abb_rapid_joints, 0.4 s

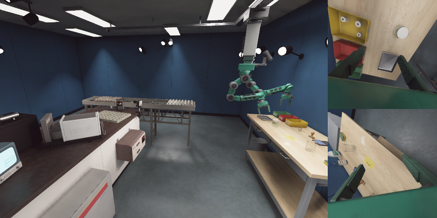R joints -14 -50 31 122 106 112 87, 294 -314 229, 29 -55 -79, -83 27 -49, 104. L joints -26 37 2 76 114 154 74, 527 -21 294, 1 1 -100, -92 -38 -2, 90. Torso joints 558. Base. Camera 109 -2556 836, -49 82 -29, 86 51 0
T_ROB_R: MoveAbsJ [-13.7,-50.3,30.6,122.5,106.5,112.0,87.0], vmax, fine, tool0;
T_ROB_R: g_MoveTo 104.0;
T_ROB_L: MoveAbsJ [-26.5,37.0,1.9,76.5,113.9,153.6,73.6], vmax, fine, tool0;
T_ROB_L: g_MoveTo 90.0;
Set_torso [557.9];
Set_base [0.0,0.0,0.0];

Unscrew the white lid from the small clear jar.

T_ROB_R: MoveAbsJ [-18.3,-55.2,20.5,123.2,109.7,74.1,86.6], vmax, fine, tool0;
T_ROB_L: MoveAbsJ [-29.3,32.3,4.8,76.0,119.5,146.1,30.9], vmax, fine, tool0;
Set_base [-0.1,0.0,0.0];
